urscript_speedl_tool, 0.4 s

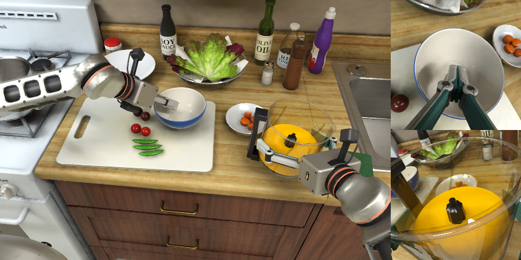R 214 560 519, -31 31 90, 95 8 30, 136. L -71 587 677, 55 70 46, 74 -15 -66, 0. Camera 669, -1 71 70, 100 1 0

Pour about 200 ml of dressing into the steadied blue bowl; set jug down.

speedl(in_tool([0.000, 0.000, 0.000, 0.00, 0.00, 0.00]), a=5) # right
rq_move(43) # right
speedl(in_tool([0.056, -0.068, -0.110, -0.04, -0.14, 0.03]), a=5) # left
rq_move(175) # left
